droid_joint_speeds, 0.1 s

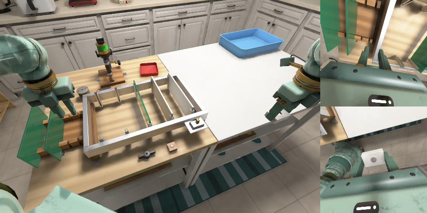R joints 104 40 -98 89 127 -104 41, 528 -247 183, 1 0 -100, 64 -77 1, 55. L joints 83 94 -80 127 121 -104 105, 322 405 170, 1 1 -100, 64 -77 0, 27. Torso joints 325. Base. Camera 133 5 542, 63 23 -74, 33 -94 -1

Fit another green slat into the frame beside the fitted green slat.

[0.00, 0.00, 0.00, -0.01, 0.00, 0.00, 0.00, 0.59, -0.05, 0.63, -0.23, -0.08, -0.18, 0.40, -0.88, 0.75, 0.000, 0.000, 0.000, 0.00]
